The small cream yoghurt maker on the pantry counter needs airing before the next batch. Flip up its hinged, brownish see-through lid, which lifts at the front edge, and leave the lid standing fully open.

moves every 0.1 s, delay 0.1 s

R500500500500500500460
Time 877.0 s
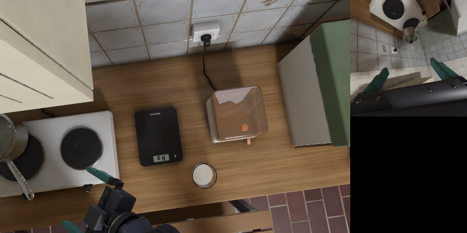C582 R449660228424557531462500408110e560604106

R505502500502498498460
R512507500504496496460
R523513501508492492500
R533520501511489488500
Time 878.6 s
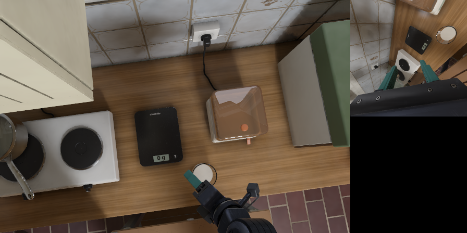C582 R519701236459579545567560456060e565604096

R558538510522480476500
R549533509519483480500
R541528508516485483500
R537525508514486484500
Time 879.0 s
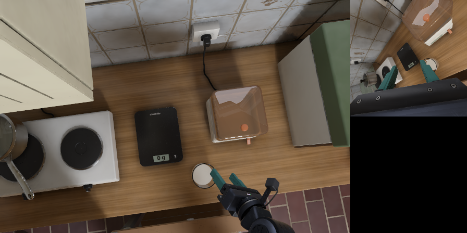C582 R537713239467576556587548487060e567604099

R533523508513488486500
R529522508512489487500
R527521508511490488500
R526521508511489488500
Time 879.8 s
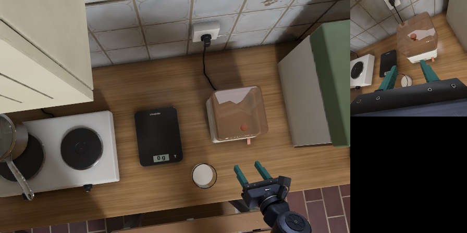C582 R556728245471568568596520520060e566604111

R518525513512490488500
R512522514510490490500e489505539
R506518513508492492500
R502511509505495494500
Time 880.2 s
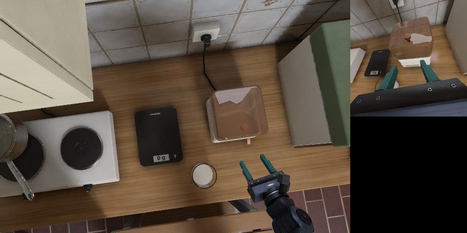C582 R561736250471562573594505533060e564605124

R501505505503498497500
hold
hold
R499500500
R499501500500500500460
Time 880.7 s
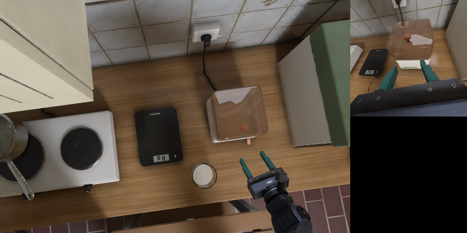C582 R562738251471560574593500536060e561606130

R497510504500500500460
R495522511500500500460
R492532518
R492534522
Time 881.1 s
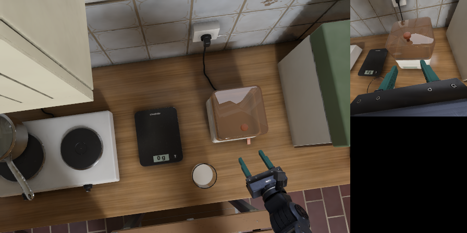C582 R560743253471561574593500536056e558608138

R492529524500500500469
R494521525
R495507520
R498495513
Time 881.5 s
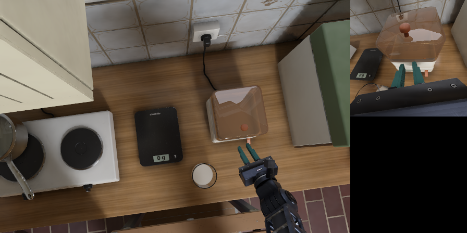C582 R558753262471561574593500536020e553613153

R499487506
R500484505
R499479507
R498473511498500499500
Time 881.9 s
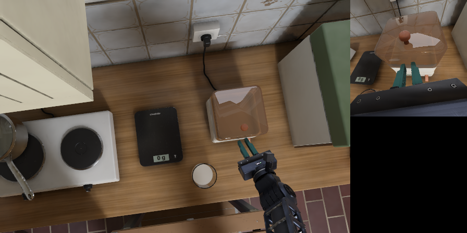C582 R557749264471561574593500536014e554612150

R497466517497500499500
R497459523497500498500
R496458530497500498500
R495458535496500498500
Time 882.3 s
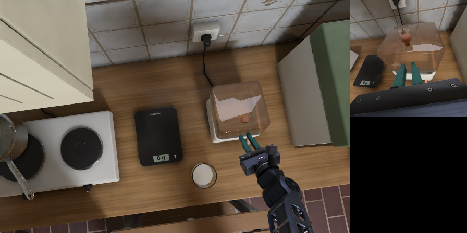C582 R557739269472563572593500536014e557610143

R494462540496500499500
R494465542496500499500e493504512
R494470545496500499500e488506519
R493473546496500498500e484509524
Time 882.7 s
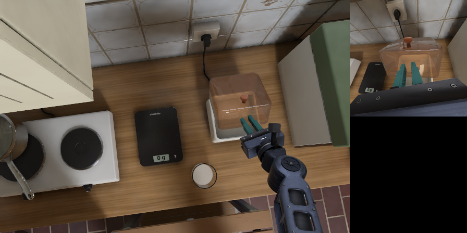C582 R554723284473567569593500536014e556610144

R493478548496500498500e483511529
R493482550497500499500e481514534
R493488551497500499500
R493493552497500499500
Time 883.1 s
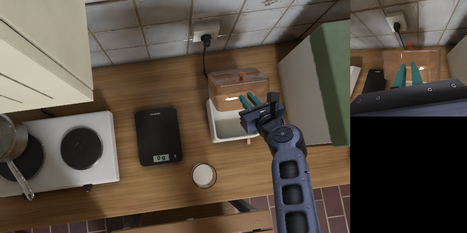C582 R552716301475571565593500536014e549615156

R493498550496500499500
R494503548497500499500e482524542
R495506542497500499500
R495508537498500499500
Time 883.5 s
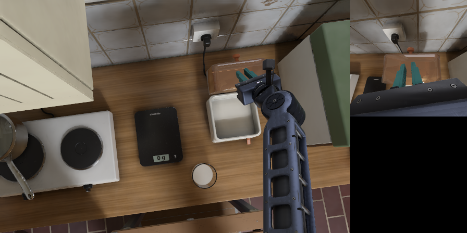C582 R549715316475574562593500536014e544621167

R496509530498500499500
R496509525
R497507519499500499500
R498506515
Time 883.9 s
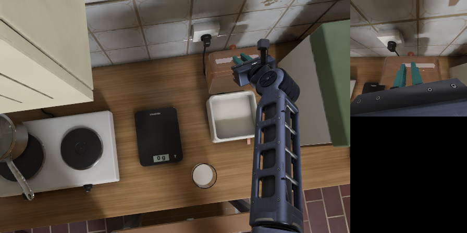C582 R548718328476576560593500537014e540628178

R499504509
hold
hold
hold
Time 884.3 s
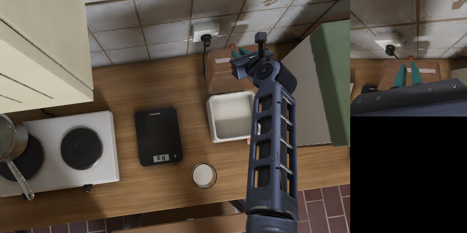C582 R547719332477576560593500536014e540630181

R501492496501500501500e499496493
R501481491503500501540
R503469480506500502540
R504465470507500502540
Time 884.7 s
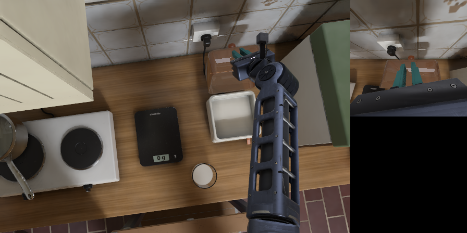C582 R547714330476574562593500536014e541627177

R506467460508500503540
R505472456507500503540
R506479456507500503540e519474451
R504484460506500502536
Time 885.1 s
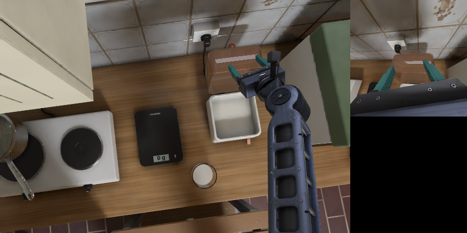C582 R549704317474568568593500536084e547619164

R503490473
R502495486502500501500
hold
hold
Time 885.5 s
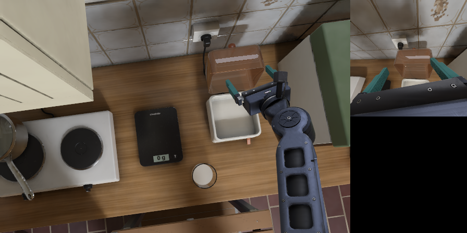C582 R551701308472564572593500536110e551613152

hold
hold
hold
hold
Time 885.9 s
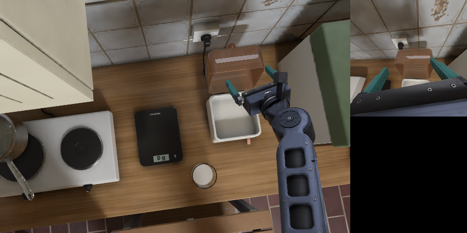C582 R550701308472564572593500536110e551613152

hold
hold
hold
hold
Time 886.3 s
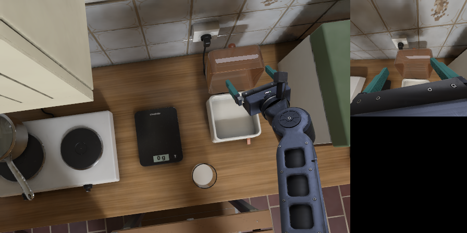C582 R550701308472564572593500536110e551613152

done
